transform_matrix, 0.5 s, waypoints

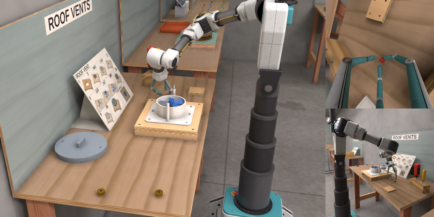R 520 -223 36, -3 -53 -85, 6 84 -53, 30, tips 0 -22 200, 19 11 200, -18 11 200. Base. Camera 109 1624 850, 20 -88 -43, -97 -22 0
matrix: -0.998 0.057 -0.034 0.520 0.066 0.844 -0.532 -0.223 -0.001 -0.533 -0.846 0.036; gripper: 0.030; thumb: 0.000 -0.022 0.200; index: 0.019 0.011 0.200; middle: -0.018 0.011 0.200
base: 0.000 0.000 0.000

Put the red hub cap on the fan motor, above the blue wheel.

matrix: -0.997 0.059 -0.045 0.520 0.074 0.846 -0.528 -0.223 0.007 -0.530 -0.848 0.016; gripper: 0.031; middle: -0.019 0.012 0.200
